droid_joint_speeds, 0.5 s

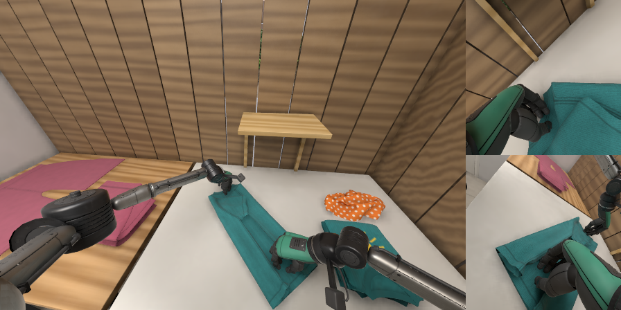R joints 33 58 -55 123 63 -52 -15, 363 -96 816, 0 0 -100, 38 92 0, 13, tips 14 33 125, 21 60 125, 4 61 125, -13 61 122, -28 63 109. L joints 70 30 -79 71 45 -51 43, 645 128 815, 0 1 -100, -99 14 0, 12, tips 15 -34 124, 21 -60 125, 4 -61 125, -12 -61 122, -28 -63 110. Torso joints 269. Base. Camera 134 14 1344, 83 13 -54, 15 -99 -1

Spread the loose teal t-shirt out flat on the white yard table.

[-0.22, -0.11, 0.00, 0.26, -0.75, -0.15, 0.85, 0.86, 0.000, 0.000, 0.000, 0.000, 0.000, 0.000, 0.000, 0.000, 0.000, 0.000, 0.000, 0.000, 0.000, 0.000, 0.000, 0.08, -0.26, -0.04, -0.38, 0.41, 0.20, -0.68, 0.86, 0.002, 0.002, 0.000, 0.000, 0.000, 0.000, 0.000, 0.000, 0.000, 0.000, 0.000, 0.000, 0.000, 0.000, 0.000, 0.001, 0.000, 0.000, 0.000]
